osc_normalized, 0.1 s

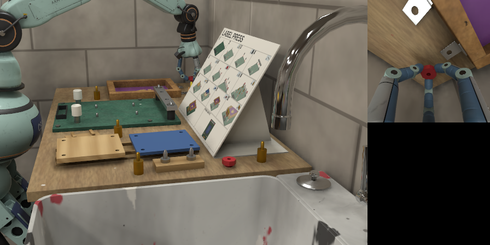R 631 258 43, 12 9 -99, -31 95 5, 25, tips 0 -20 146, 18 11 146, -18 10 146. Base. Camera 239 -1384 391, 20 93 -30, 98 -21 1

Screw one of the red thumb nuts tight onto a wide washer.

[-0.101, -0.129, 0.038, 0.006, 0.009, 0.109, 0.86, 0.000, 0.000, 0.000, 0.000, 0.000, 0.000, 0.000, 0.000, 0.000, 0.000, 0.000, 0.000]
